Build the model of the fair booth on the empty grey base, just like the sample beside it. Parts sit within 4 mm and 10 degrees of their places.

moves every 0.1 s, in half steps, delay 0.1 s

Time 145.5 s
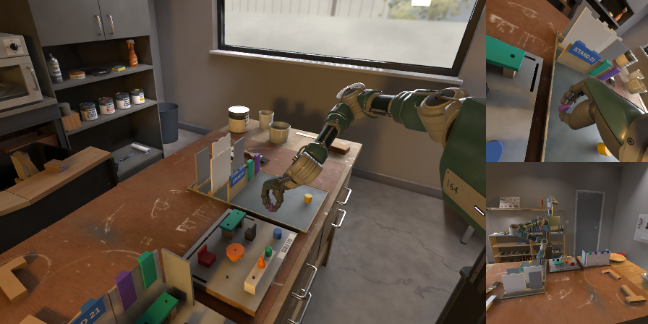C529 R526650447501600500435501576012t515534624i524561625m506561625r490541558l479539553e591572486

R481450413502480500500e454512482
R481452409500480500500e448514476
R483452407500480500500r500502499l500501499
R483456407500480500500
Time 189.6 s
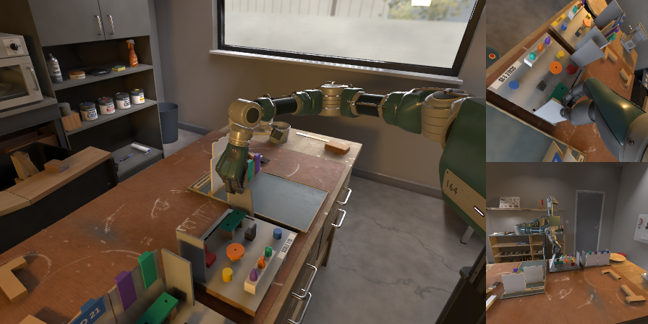C529 R498621430511595530455532416001t515540624i525556626m506556625r491538559l479541553e571568477

hold
R502502500498502502500
R502504500496504502500
R502504500496502500500
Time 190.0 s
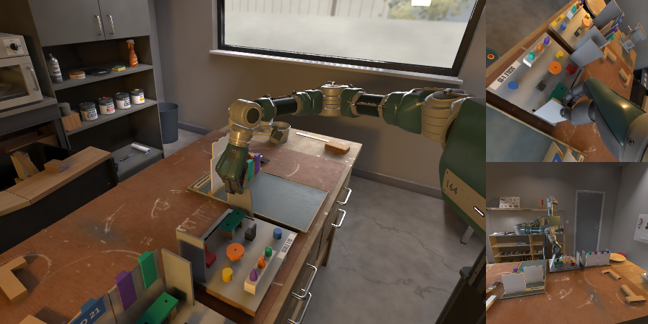C529 R498622430511595529454530417001t515540624i525556626m506556625r491538559l479541553e572568478

R502504496
R499504490
R499502488
R503500492
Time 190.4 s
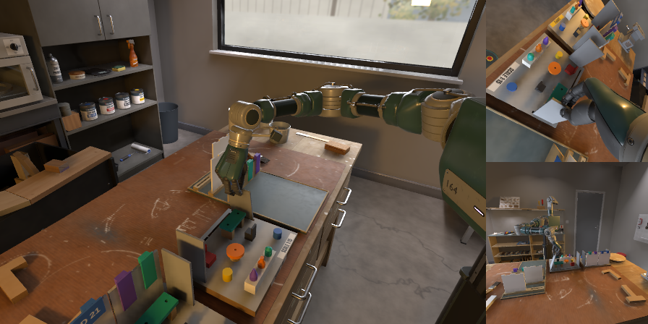C529 R497623429511595528454530416001t515540624i525556626m506556625r491538559l479541553e571569477

R508500495
R510498501496500502500
R510498505492502503500
R507496513488502503500
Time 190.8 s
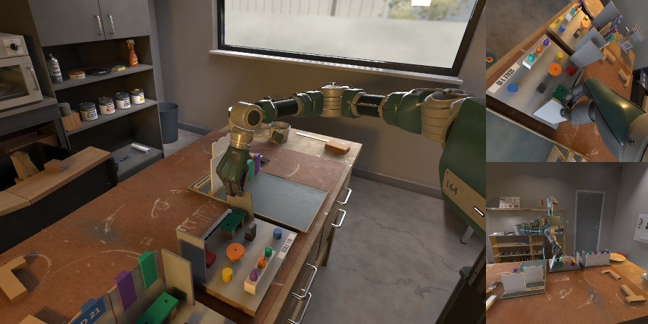C529 R498623429510596525453527416001t515540624i525556626m506556625r491538559l479541553e573569478

R504496522482502501500
R504496528478502504500
R508498529478502506500
R514500529479500508500
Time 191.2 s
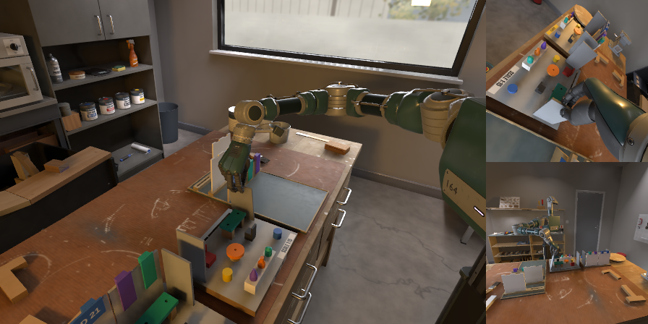C529 R499623435508599511452513413001t515540624i525556626m506556625r491538559l479541553e580569482

R516502527481500510500
R516504523483500509500
R514504519487500507500
R507502511492500505500
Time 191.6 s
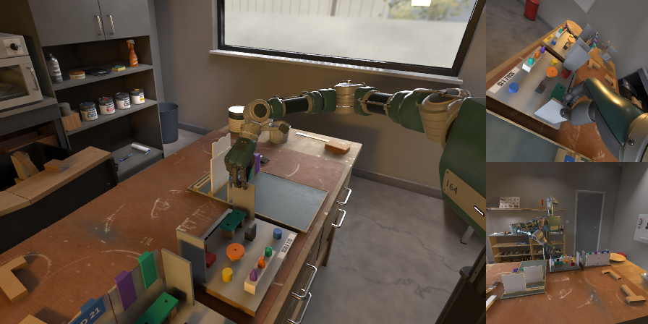C529 R502623440501600498451499413001t515540624i525556626m506556625r491538559l479541553e588568485

hold
hold
hold
hold
